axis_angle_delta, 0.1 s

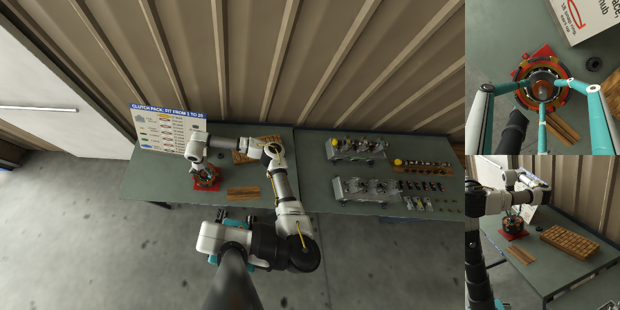R 341 248 133, 1 -1 -100, 50 -86 1, 60, tips 0 -37 199, 31 18 199, -32 18 200. Base. Camera 39 11 1117, 42 8 -91, 20 -98 0

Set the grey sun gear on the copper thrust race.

position: 0.1 -0.1 0.1; gripper: 6.4; thumb: 0.0 -0.3 0.0; index: 0.3 0.2 0.0; middle: -0.2 0.1 0.0
base: 0.0 0.0 0.0
